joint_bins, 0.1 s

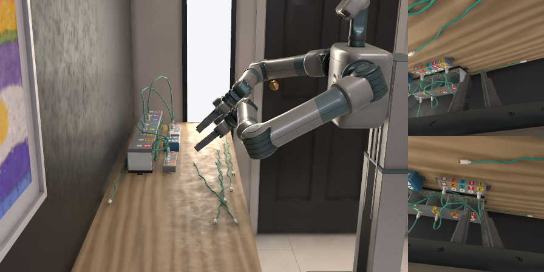R joints 70 52 -87 127 28 -77 81, 647 -240 196, 72 0 -70, 0 100 -1, 22. L joints 65 18 -85 114 20 -86 77, 649 -41 176, 72 -19 -67, 26 97 0, 22. Torso joints 783. Base. Camera 651 1963 827, -1 -96 -29, -100 1 1

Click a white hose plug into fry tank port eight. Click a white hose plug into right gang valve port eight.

128 127 128 129 128 126 128 43 128 129 128 129 128 128 128 44 128 128 127 128
